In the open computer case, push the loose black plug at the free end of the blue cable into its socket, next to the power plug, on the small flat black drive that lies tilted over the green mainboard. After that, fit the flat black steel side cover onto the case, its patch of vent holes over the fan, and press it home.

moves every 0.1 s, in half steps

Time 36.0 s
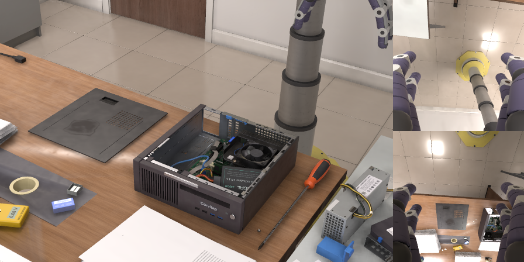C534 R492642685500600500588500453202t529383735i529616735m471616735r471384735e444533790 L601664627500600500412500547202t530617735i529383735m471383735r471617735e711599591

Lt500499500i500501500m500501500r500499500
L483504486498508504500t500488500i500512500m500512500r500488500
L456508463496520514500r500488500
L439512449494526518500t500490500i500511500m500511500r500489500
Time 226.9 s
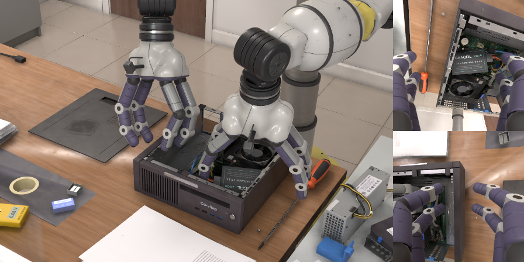C534 R477709555500592462417521551070t529452735i529548735m471548734r471452734e479627705 L536714529505599516404500529202t530615734i529385734m471384735r471615734e616631599

R499532493 L497528500
R503518495 L499514498
hold
L500498500
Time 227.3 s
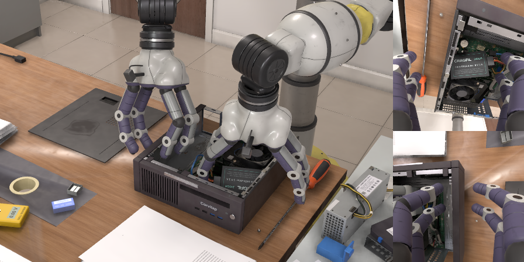C534 R478713554500592462417521551070t529452735i529548735m471548734r471452734e482629704 L536717529505599515404500529202t530615734i529385734m471384735r471615734e616633599

hold
hold
R505500496t500505500i500495500m500496500r500505500 L500506500
R509500495 L500510503
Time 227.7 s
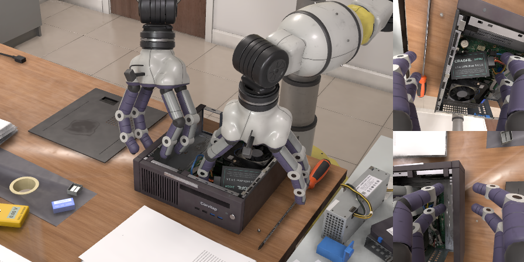C534 R478712554500592462416521551065t529455735i529545735m471546734r471455734e483629704 L536718529505599515404500529202t530615734i529385734m471384735r471615734e617633599

Rt500505500i500495500m500495500r500505500 L501510504
Rt500505500i500495500m500496500r500505500 L501508502
Rt500505500i500495500m500496500r500505500 L501508502
Rt500505500i500495500m500496500r500505500 L501508502
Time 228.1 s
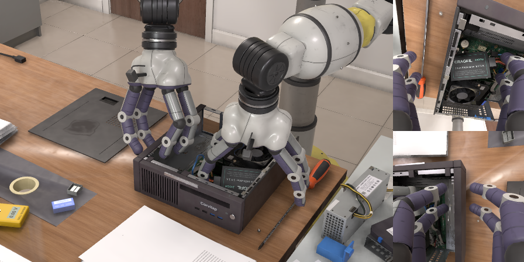C534 R479713554500592462417521551052t529461734i529539735m471541734r471461734e483629703 L536720530505599515404500529202t530615734i529385734m471384735r471615734e618635599

Rt500505500i500495500m500496500r500505500 L503508500
Rt500505500i500495500m500496500r500505500 L502508499t499500501
Rt500505500i500495500m500496500r500504500
Rt500505500i500495500m500496500r500504500
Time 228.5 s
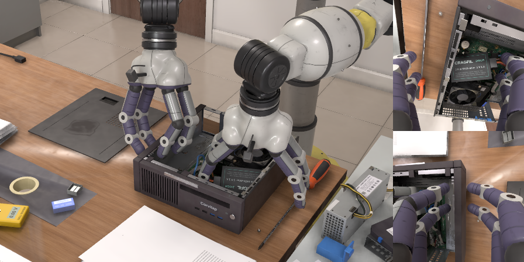C534 R479713554500592462417521551039t529468734i529533735m471536734r471466734e483629703 L537721530504599515404499529202t529616735i529385734m471384735r471615734e618635598

Rt500505500i500495500m500496500r500504500
Rt500505500i500495500m500496500r500504500
R500500500t500505500i500495500m500496500r500504500
Rt500505500i500495500m500496500r500504500
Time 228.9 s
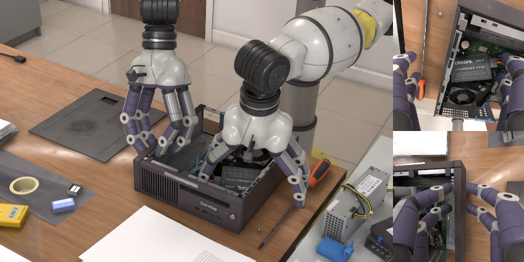C534 R479713554500592462417521551027t529475734i529527735m471531734r471471734e483629703 L537721530504599515404499529202t529615735i529385734m471384735r471615734e619635598

Rt500505500i500495500m500496500r500504500
Rt500505500i500495500m500496500r500504500
Rt500504500i500495500m500496500r500504500
Rt500505500i500495500m500496500r500504500
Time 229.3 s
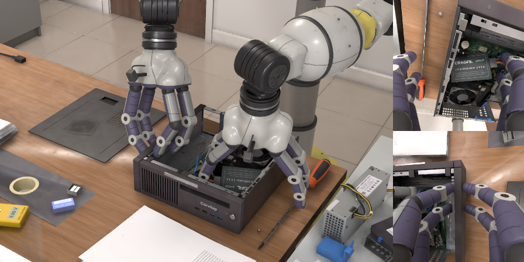C534 R479712554500592462417521551016t529480735i529522735m471526734r471476734e483629703 L537721530504599515404499529202t529615735i529385734m471384735r471615734e619635598

Rt500499500i500499500m500496500r500504500
Rm500496501r500504501 L502502499t500500499
Rm500501500r500504500 L502504496
Rr500505500 L501504494
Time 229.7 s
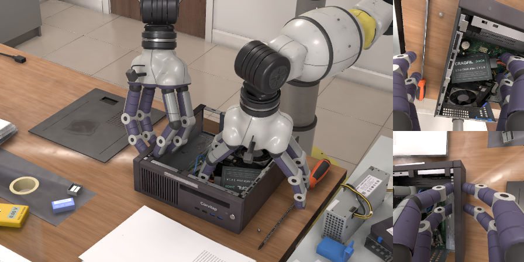C534 R479712554500592462416521551017t529478735i529521735m471525735r471481735e483629704 L537721529504599516404499529202t529616734i529385734m471384735r471615734e618635599

Rr500506500 L501504494r500500501
Rr500505500
Rr500505500 Lt501499501
Rr500506500
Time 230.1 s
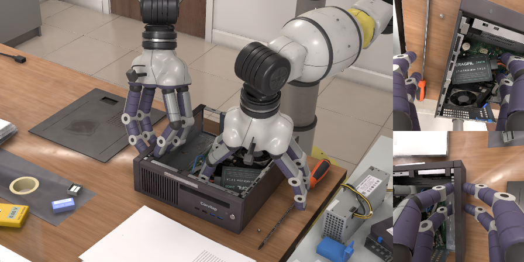C534 R479712554500592462417521551018t529479735i529522735m471526734r471487735e484629703 L537721529504599516404499529202t530616734i529385734m471384735r471616735e617635599

Rt500504498i500493497m500494498r500506497 Lr500499500
Rt500516494i500477491m500478492r500520490
Rt500526488i500463482m500464484r500532481 Lt500499500
Rt500529486i500459479m500461481r500535480
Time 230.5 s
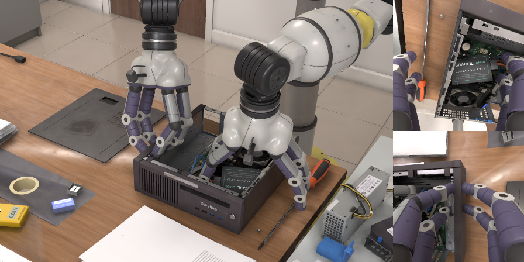C534 R479713554499593462416520551011t529481734i529518733m471522733r471494731e484629703 L537721529504599515404500529202t530615735i529385734m471384735r471616735e617635599

Rr500533480 Lt499500500r500499500
Rr500533481 L502498499
L500496497
hold
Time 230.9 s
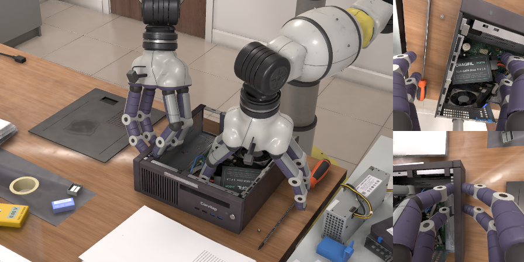C534 R479713554498593463416519551011t529481734i529518733m471521733r471494731e485629703 L537721528504599516404500529202t529615735i529385734m471384735r471615735e616634599

L500498497
L499500496
L499500496
L499498496
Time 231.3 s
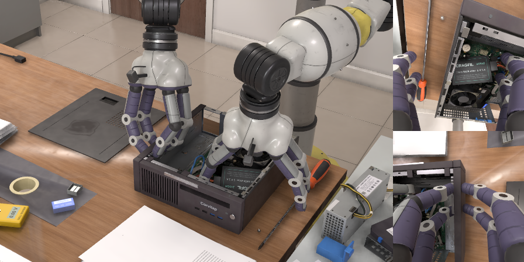C534 R479713554498593463416519551011t529481734i529518733m471521733r471494731e485629703 L537721528504599516404500529202t529615735i529385734m471384735r471615735e614634601

L500498497r500501500
hold
hold
L501496502
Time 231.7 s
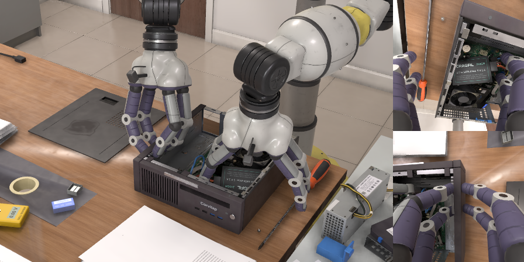C534 R479713554498593463416519551011t529481734i529518733m471521733r471494731e485629703 L537721527505599515404500529202t529615735i529385734m471384735r471616735e613633601

L500492503
L501490504
L502494509
Rr500532482 L502498509
